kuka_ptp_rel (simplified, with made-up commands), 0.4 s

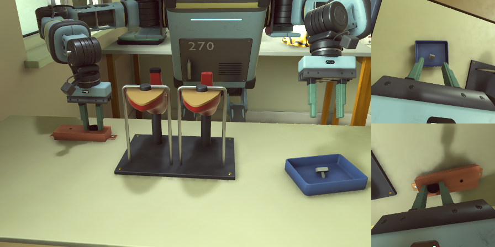R joints 120 60 -95 102 87 -83 45, 519 -345 38, 1 -1 -100, -4 -100 1, 31. L joints 128 43 -93 92 -108 72 -127, 665 239 144, 49 -1 -87, -1 -100 0, 46. Torso joints 323. Base. Camera 1387 -18 436, -91 -7 -41, -7 100 -1

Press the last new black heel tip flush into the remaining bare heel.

R: PTP_REL {A1 0.31, A2 0.07, A3 0.20, A4 0.11, A5 0.23, A6 -0.43, A7 0.00}
R: GRIP(20.9)
